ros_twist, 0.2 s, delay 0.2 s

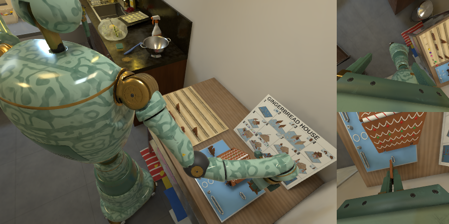R 2 -751 176, 0 1 -100, 70 -71 0, 6. L 346 223 520, 0 0 -100, 0 -100 0, 110. Base. Camera -335 -433 942, 62 16 -77, 29 -96 3

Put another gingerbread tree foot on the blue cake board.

right_twist: {linear: {x: 0.000, y: -0.001, z: -0.141}, angular: {x: 0.00, y: 0.00, z: 0.00}}
right_gripper: {position: 0.007}
left_twist: {linear: {x: 0.000, y: 0.000, z: 0.000}, angular: {x: 0.00, y: 0.00, z: 0.00}}
left_gripper: {position: 0.110}
cmd_vel: {linear: {x: 0.000, y: 0.000}, angular: {z: 0.00}}
